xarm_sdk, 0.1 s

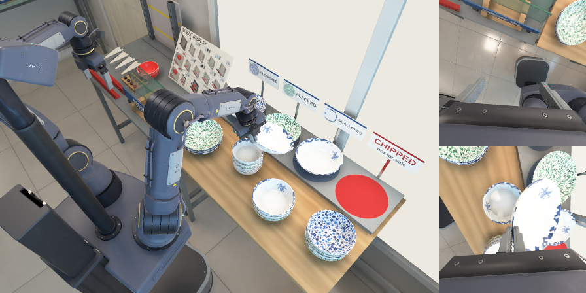R 498 -266 225, 20 -9 -97, 88 -41 22, 4. L 330 308 383, 0 0 -100, 0 -100 0, 110. Base. Camera -150 -604 1084, 50 38 -78, 56 -83 -5
right.set_servo_cartesian([498.3, -265.6, 225.3, 167.1, -0.2, 64.9])
right.set_gripper_position(29)
left.set_servo_cartesian([329.5, 308.1, 382.8, 179.9, 0.1, 0.0])
left.set_gripper_position(850)
base.move(0.0, 0.0, 0.0)

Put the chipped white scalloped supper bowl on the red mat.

right.set_servo_cartesian([509.6, -318.9, 218.4, 166.3, -0.1, 62.3])
right.set_gripper_position(0)
left.set_servo_cartesian([329.6, 307.7, 382.8, 180.0, 0.1, 0.0])
